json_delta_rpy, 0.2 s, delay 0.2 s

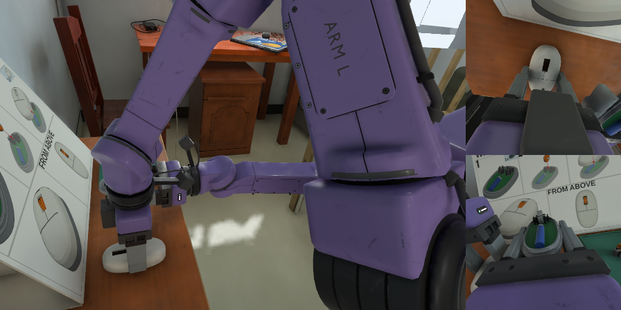R 513 314 836, 31 95 0, 95 -31 0, 61. L 395 335 790, 0 0 -100, 95 -31 0, 57. Base. Camera 45 455 1235, 62 -57 -54, -61 -79 12

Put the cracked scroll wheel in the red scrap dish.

{"right": {"grip": 0.54}, "left": {"position": {"x": 0.2, "y": 0.3, "z": 0.6}, "grip": 0.83}}
